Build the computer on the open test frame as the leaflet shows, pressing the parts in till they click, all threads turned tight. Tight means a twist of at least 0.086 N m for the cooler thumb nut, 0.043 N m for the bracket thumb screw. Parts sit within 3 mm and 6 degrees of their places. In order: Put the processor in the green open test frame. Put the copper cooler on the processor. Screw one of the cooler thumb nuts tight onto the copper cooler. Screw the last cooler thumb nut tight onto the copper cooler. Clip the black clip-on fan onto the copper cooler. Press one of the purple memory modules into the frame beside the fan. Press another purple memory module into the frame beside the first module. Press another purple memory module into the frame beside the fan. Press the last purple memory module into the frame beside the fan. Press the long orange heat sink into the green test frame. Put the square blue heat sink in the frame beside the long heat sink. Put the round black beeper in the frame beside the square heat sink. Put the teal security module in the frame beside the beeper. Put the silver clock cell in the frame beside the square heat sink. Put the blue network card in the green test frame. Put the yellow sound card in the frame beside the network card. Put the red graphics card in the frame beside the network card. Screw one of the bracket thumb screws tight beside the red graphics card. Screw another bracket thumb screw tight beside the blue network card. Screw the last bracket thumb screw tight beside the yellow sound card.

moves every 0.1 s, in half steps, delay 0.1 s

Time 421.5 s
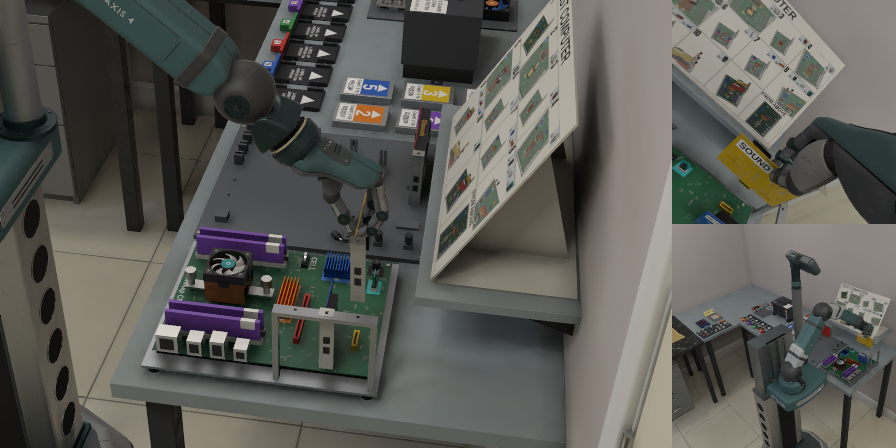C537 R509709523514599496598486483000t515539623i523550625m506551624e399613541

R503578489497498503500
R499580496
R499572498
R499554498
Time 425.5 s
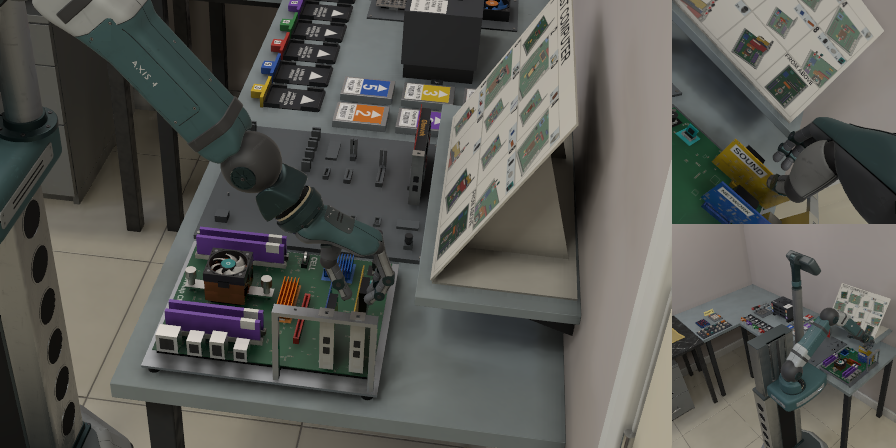C537 R509730519513599493598486485017t515530624i524563625m506562625e409624537

R485496532498500465500
R485500534499498465500
R487502531500498466500
R487502527499498471500
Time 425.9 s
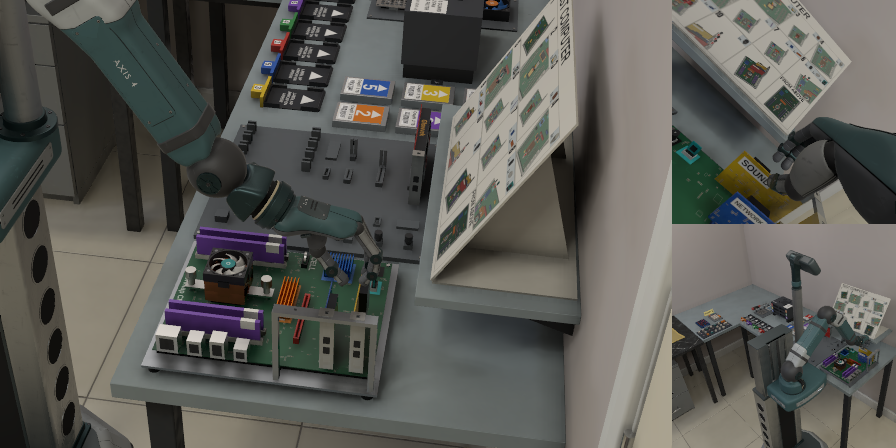C537 R507728526536593492592463486016t515531624i524562625m506562625e407621539

R490502522500498479500
R495500516500498485500
R497500509501500491500
hold
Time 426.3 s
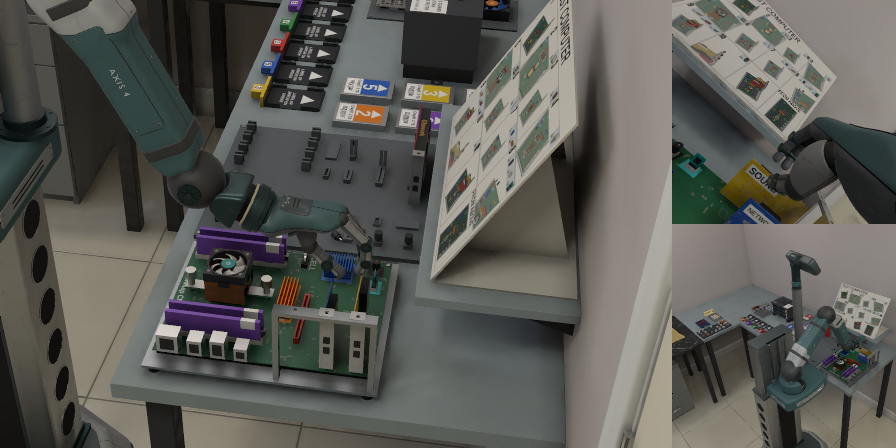C537 R506728529549587492586450487016t515531624i524562625m506562625e408622541

R500500500500500500500
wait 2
Rt500495502i500506502m500497498
Rt500482503i498520503m499486486
Rt500468501i495533501m499480467
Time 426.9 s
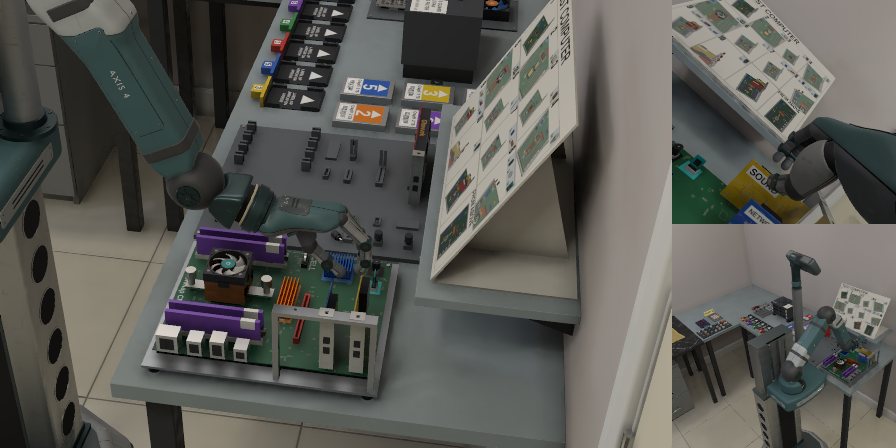C537 R506728530549587492586450487018t515530625i524564626m506562624e409622541

Rt500464497i492534496m500486457
Rt500474496i494523495m501496467
Rt500486497i496510497
Rm501501494
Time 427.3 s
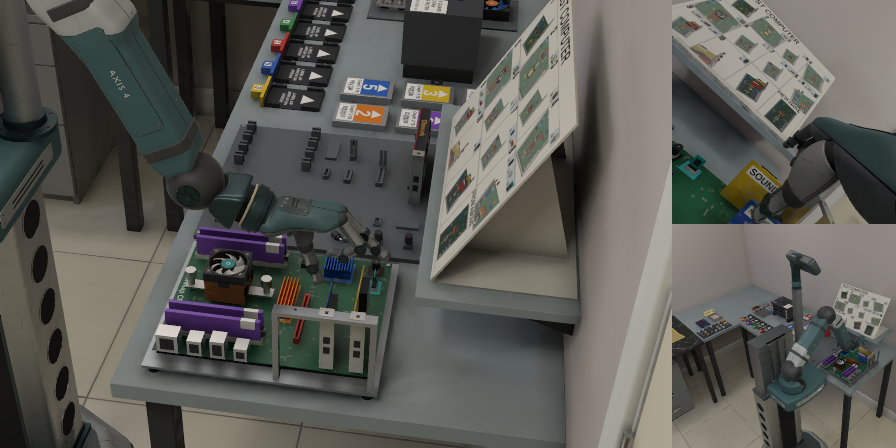C537 R506728530549587492586450487063t515493624i517600626m506542580e409622541

hold
Rt500510501i499495501
R500502500t500511501i499484501
R500504500t500514501i500484501
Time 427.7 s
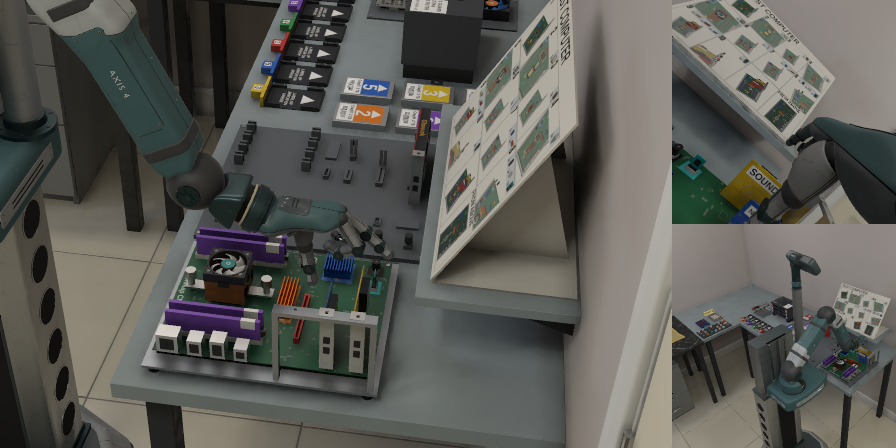C537 R506728530549587492586450487068t515490624i515604624m506543574e409622541

Rt500512500i500488500
Rt500512500i500488500
Rt500512500i500488500
Rt500512500i500488500
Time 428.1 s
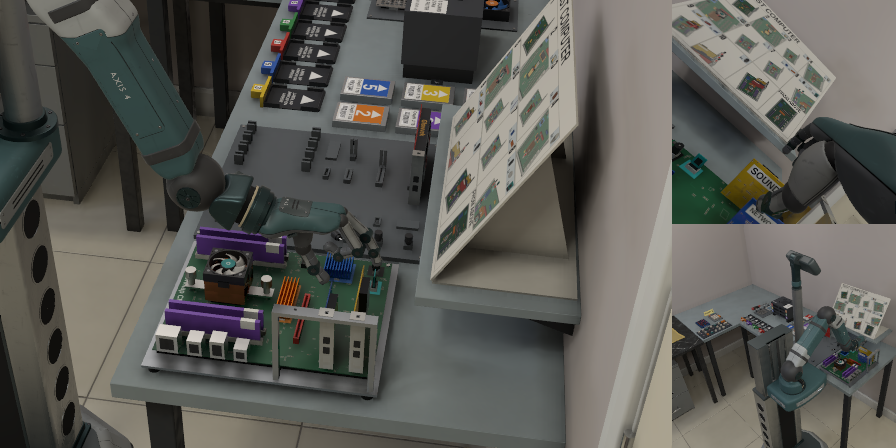C537 R506729530549587492586450487042t515507624i515585625m506543574e409623541

Rt500510500i500489500
Rt500509500i500495500 B497500500
Rt500500499i500499500 B489500500
Rt500502499i500494499 B478500500
